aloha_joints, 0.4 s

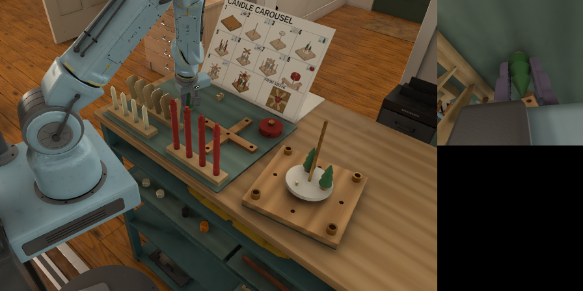R joints 9 44 31 122 -44 22 -42, 474 146 43, 1 17 -99, 100 -6 0, 26. Torso joints 587. Base. Camera -30 -710 710, 45 61 -65, 81 -59 1
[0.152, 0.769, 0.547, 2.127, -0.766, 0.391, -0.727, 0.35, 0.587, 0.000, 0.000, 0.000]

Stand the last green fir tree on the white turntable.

[0.201, 0.724, 0.615, 2.126, -0.738, 0.464, -0.780, 0.00, 0.587, 0.000, 0.000, 0.000]
